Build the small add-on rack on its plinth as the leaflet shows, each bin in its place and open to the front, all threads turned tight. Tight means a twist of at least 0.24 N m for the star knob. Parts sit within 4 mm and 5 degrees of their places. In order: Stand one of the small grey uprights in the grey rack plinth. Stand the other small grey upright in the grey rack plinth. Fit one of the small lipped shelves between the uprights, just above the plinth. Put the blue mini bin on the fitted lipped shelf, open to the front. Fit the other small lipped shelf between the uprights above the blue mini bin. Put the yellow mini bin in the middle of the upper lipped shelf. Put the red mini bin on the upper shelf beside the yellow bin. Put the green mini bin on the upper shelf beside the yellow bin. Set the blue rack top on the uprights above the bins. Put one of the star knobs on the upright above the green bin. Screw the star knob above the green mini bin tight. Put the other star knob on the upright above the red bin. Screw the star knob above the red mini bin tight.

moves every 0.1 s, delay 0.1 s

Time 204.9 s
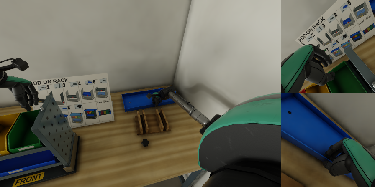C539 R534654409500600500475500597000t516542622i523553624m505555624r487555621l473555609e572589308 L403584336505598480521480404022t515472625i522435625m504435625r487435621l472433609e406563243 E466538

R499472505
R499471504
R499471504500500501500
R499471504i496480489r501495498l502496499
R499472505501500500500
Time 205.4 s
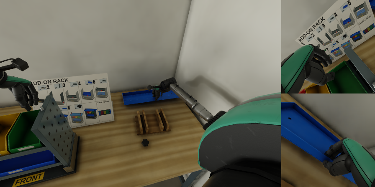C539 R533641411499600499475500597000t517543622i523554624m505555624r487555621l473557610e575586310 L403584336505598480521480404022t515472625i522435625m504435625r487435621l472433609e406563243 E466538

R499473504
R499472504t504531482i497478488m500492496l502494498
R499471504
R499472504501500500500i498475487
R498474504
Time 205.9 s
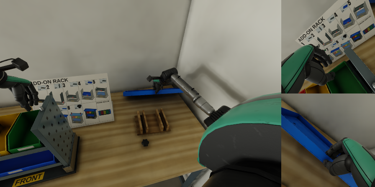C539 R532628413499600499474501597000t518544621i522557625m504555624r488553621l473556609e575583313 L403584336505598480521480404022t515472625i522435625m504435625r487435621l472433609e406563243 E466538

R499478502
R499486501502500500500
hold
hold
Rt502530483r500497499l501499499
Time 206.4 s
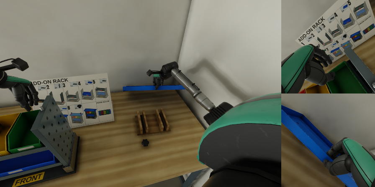C539 R532622414499600499474501597000t518544621i520558625m504554624r488553620l473555609e575581315 L403584336505598480521480404022t515472625i522435625m504435625r487435621l472433609e406563243 E466538

R500495499503500500500 L500498497
R498486498 L502492490500501500500
R496475496t502529483i500473486 L503484480501502500500
R493463495 L505474466501503500500
R490456494501501501500 L505467454501504500500
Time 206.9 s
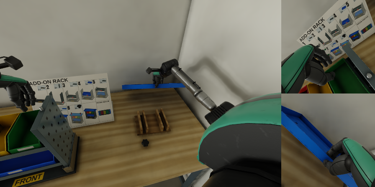C539 R531616413499600500474500597000t517544621i520557625m504555624r487553621l473555609e576580314 L403580331504598481519480404022t515472625i522435625m504435625r487435621l472433609e404563240 E466538

R489452494 L503462446501504500500
R488452493 L499462441502504500500e479495463
R487453493 L494464438502503500500e473483452
R486454494502501500500 L489468437501503500500e473476443
R485456494 L480474436501502500500e480480439
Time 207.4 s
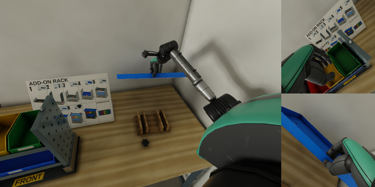C539 R525594410499600500475500597000t517544621i520557625m504555624r487553621l473556609e575575319 L403563303502599484513484402022t515472625i522435625m504435625r487435621l472433609e393562222 E466538

R483457493 L472481437502500500500
R482458493501500501500 L463492440502498500500
R480460493 L457501445503497500500
R479463494 L456510453502496500500e508492437
R479467493t501529483i499473485m501491495l501499500 L458516462502495500500
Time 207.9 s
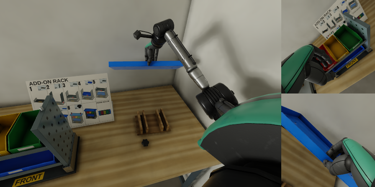C539 R516574408499600500476500597000t517544621i520557625m504555624r487553621l473556609e568569325 L386558274502599489515489402022t515472625i522435625m504435625r487435621l472433609e388554188 E466538

R479470494 L461520470502494501500e512494459
R478473494 L465523475502494501500e513515475
R476475494502499501500 L467528476502494501500e514532488
R472475493 L468534475502492501500
R465476491502498501500t500528483l500498499 L472540473502491501500
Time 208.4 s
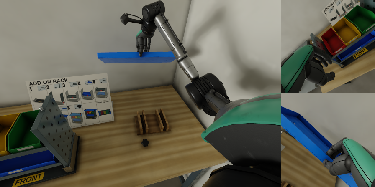C539 R504561405498600500476500597000t517544621i521557625m505555624r487554621l473557609e558562329 L367570260502600494526493404022t515472625i522435625m504435625r487435621l472433609e395558170 E466538

R461477489 L483537475502491501500
R458480488502498500500 L494528480502493501500
R457485488502497500500 L501515488
R458488488502496501500 L502506495500499501500
R457490487501496501500
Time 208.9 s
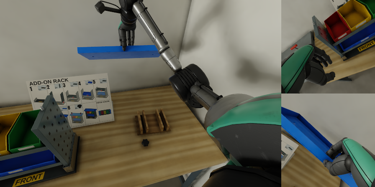C539 R484552400498600500472499596000t517544621i521557625m505555624r487554621l473556609e544556332 L361584251501600498536497407022t515472625i522435625m504435625r487435621l472433609e405574166 E466538

R457492486501496501500
R456492484502496501500t500528484i498473485
R457492482502495501500
R458490481502495501500
R460489480502495501500
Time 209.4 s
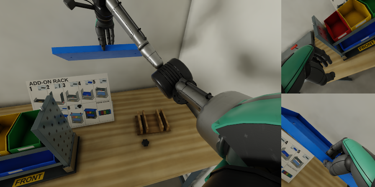C539 R461550392498600500464500593000t517544621i521557625m505555624r487554621l473557609e530551330 L361584251501600497536497407022t515472625i522435625m504435625r487435621l472433609e405574165 E466538

R461487479502495501500
R461485478502494501500e482479496
R463482477501494501500t499528485r501495498l501498499e483476495
R467480477501494501500e481479492
R472481479501495502500e481483490 Le500501500
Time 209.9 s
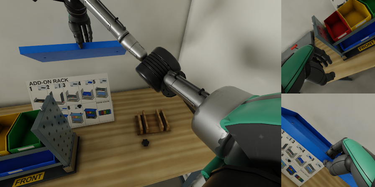C539 R441544381498600499455500589000t517544621i522557625m505555624r487554621l473557609e518542326 L361584251501600497536497407022t515472625i522435625m504435625r487435621l472433609e405574165 E466538

R480484484502497501500
R490489491502498501500i498472485l501499500
R497494497
hold
hold
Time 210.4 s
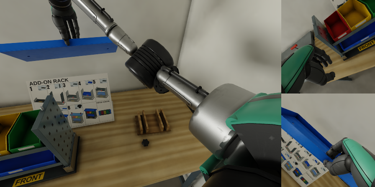C539 R434539376497600499451499587000t517544622i520557625m505555624r487554622l474557609e512536323 L361584251501600497536497407022t515472625i522435625m504435625r487435621l472433609e405574165 E466538

hold
hold
R501497498 L501499498
R501496498 L502499497
R501496498
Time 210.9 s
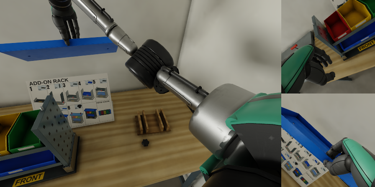C539 R434539376497600499451499587000t517544622i520557625m505555624r487554621l474557609e512537323 L361584251501600497536497407022t515472625i522435625m504435625r487435621l472433609e406574165 E466538

hold
L500499499
hold
Rt499527485i499472484l500499500 B500501500
B498505500
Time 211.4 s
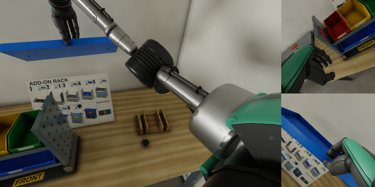C539 R434539376497600499451499587000t517544622i520557625m505555624r487554621l474557609e512537323 L361584251501600497536497407022t515472625i522435625m504435625r487435621l472433609e406574165 E466538

B495511500
B492518500
B489525500
B486531500
B484535500
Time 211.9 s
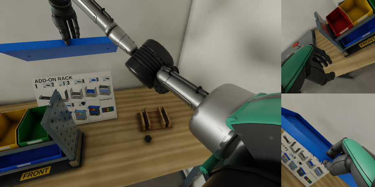C539 R434539376497600499451499587000t517544622i521557625m505555624r487554621l473557609e512536324 L361584251501600497536497407022t515472625i522435625m504435625r487435621l472433609e406574166 E466538

B483538500
B482541499
B481543499
B481544500
B481544500
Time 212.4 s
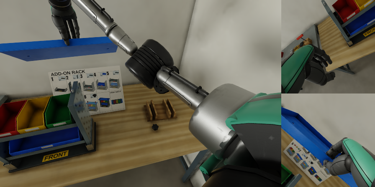C539 R434539376497600499451499587000t517544622i521557625m505555624r487554621l473557609e513536325 L361584251501600497536497407022t515472625i522435625m504435625r487435621l472433609e407574167 E466538

B481542500
B482539499
B485535500
Rt498526486l501498499 B487530500
B489524500
